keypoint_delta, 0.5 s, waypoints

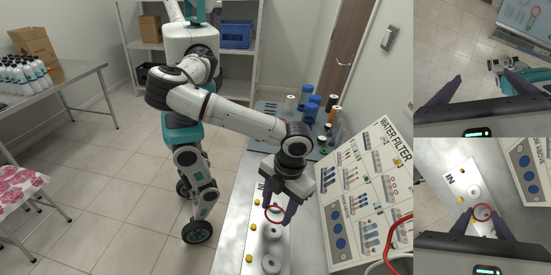R 179 538 366, 0 100 1, 60 1 -80, 59. L 39 257 1310, 0 100 0, 20 0 -98, 128. Base. Camera 633, -2 59 80, 100 3 0

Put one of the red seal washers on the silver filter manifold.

R472512397507501490493500505 B500500500
